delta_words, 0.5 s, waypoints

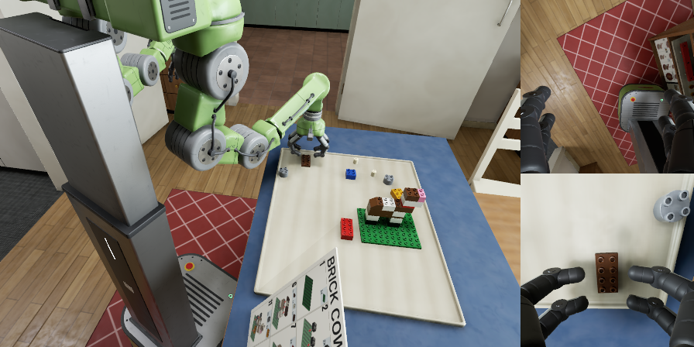R 173 674 902, 0 100 0, -99 0 13, 43, tips 18 -30 130, 18 29 131, -18 29 131, -18 -30 130. L -311 583 1280, 0 100 0, 81 0 -58, 126, tips 18 74 147, 18 -74 147, -18 -74 147, -18 74 147. Base. Camera 1580, 1 65 76, 100 -1 0

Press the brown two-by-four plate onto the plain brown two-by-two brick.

R left 3 down 13 away 4 ccw 1 close 1t500501500i500500500m500500500r500500500 L right 0 tipaway 0 B500500500
